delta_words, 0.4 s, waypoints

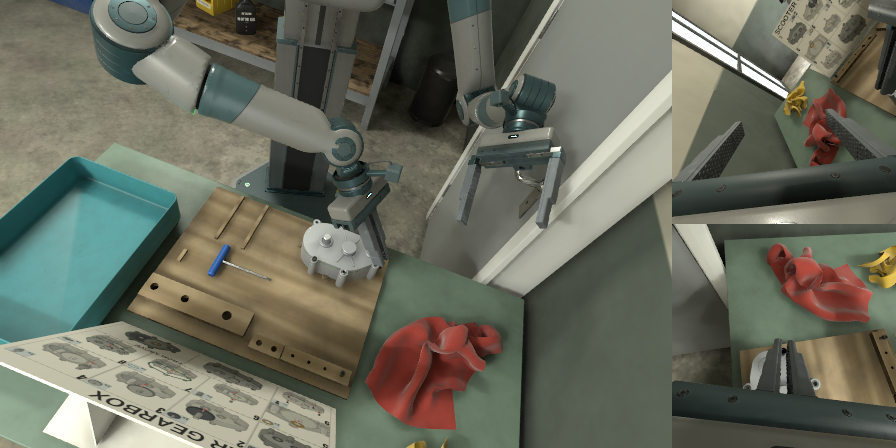R 211 663 422, 47 81 -34, -58 0 -81, 8. L 375 489 413, -28 36 -89, -57 68 46, 128. Base. Camera 757, 14 79 59, 98 -18 0

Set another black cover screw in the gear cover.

R down 10 near 1 close 8 L right 0 tipaway 0 B500500500
